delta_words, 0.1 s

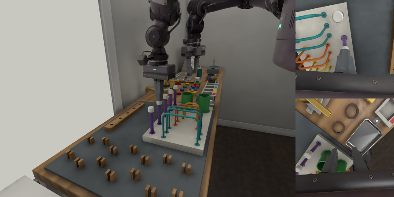R 222 136 786, -1 100 1, 95 1 32, 30. L 33 185 535, -1 100 1, -75 -1 66, 0. Base. Camera 327, -2 33 94, 100 5 0

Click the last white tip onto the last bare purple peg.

R left 2 down 1 away 1 tipaway 0 L left 1 down 7 near 3 tipnear 1 open 1 B500500500
